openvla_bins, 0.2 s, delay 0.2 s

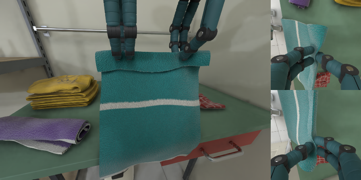R 105 -88 206, -4 77 64, -17 -64 75, 1, tips 0 -13 146, 12 5 146, -12 5 146. L -26 -81 188, -3 76 65, -14 -64 75, 1, tips 0 7 145, 12 -11 146, -12 -11 146. Base. Head 0 24. Camera 1070, 0 -91 -41

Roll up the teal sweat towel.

128 128 128 128 128 128 0 128 128 128 128 128 128 128 128 128 128 128 128 128 128 128 0 128 128 128 128 128 128 128 128 128 157 129 130 128 128
